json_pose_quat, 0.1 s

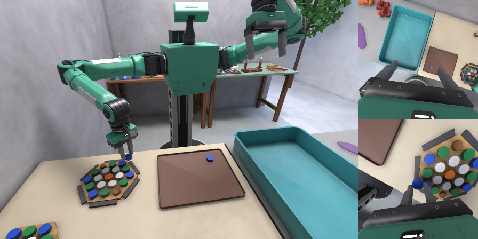R 507 -444 846, -1 1 -100, 58 -81 -1, 29. L 620 58 1230, 39 1 -92, -4 -100 -3, 110. Base. Camera 1081 -391 1313, -83 26 -50, 30 95 -1
{"right": {"position": [0.507, -0.444, 0.846], "rotation": [0.006, -0.952, -0.305, 0.004], "gripper": 0.029}, "left": {"position": [0.620, 0.058, 1.230], "rotation": [0.010, -0.980, 0.020, -0.197], "gripper": 0.110}, "base": [0.000, 0.000, 0.000]}

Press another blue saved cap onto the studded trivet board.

{"right": {"position": [0.499, -0.496, 0.844], "rotation": [0.001, -0.970, -0.242, 0.004], "gripper": 0.000}}
